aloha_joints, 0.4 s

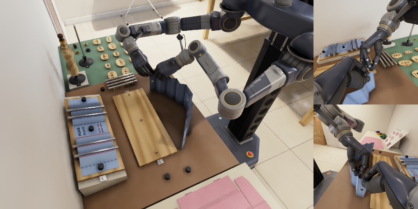R joints 34 78 -68 42 116 -107 -60, 519 -204 136, -46 16 -88, 14 98 11, 0, tips 15 42 124, 21 52 126, 5 53 124, -13 47 122, -27 50 109. L joints -2 75 -82 92 28 -78 106, 486 -175 134, 13 -46 -88, -99 -9 -10, 0, tips 16 -43 124, 21 -55 126, 4 -50 125, -13 -48 121, -27 -49 109. Torso joints 491. Base. Camera 812 565 790, -26 -62 -74, -92 39 -1
[-0.034, 1.304, -1.425, 1.601, 0.497, -1.369, 1.848, 0.00, 0.016, -0.043, 0.124, 0.021, -0.055, 0.126, 0.004, -0.050, 0.125, -0.013, -0.048, 0.121, -0.027, -0.049, 0.109, 0.594, 1.366, -1.183, 0.727, 2.029, -1.860, -1.041, 0.00, 0.015, 0.042, 0.124, 0.021, 0.052, 0.126, 0.005, 0.053, 0.124, -0.013, 0.047, 0.122, -0.027, 0.050, 0.109, 0.491, 0.000, 0.000, 0.000]

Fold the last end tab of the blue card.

[-0.050, 1.306, -1.422, 1.590, 0.488, -1.398, 1.872, 0.00, 0.020, -0.076, 0.105, 0.019, -0.034, 0.115, 0.005, -0.040, 0.120, -0.013, -0.048, 0.121, -0.027, -0.050, 0.109, 0.412, 1.453, -1.321, 0.475, 2.094, -2.011, -1.311, 0.00, 0.021, 0.074, 0.107, 0.019, 0.029, 0.115, 0.005, 0.042, 0.118, -0.013, 0.047, 0.122, -0.027, 0.049, 0.110, 0.491, 0.000, 0.000, 0.000]
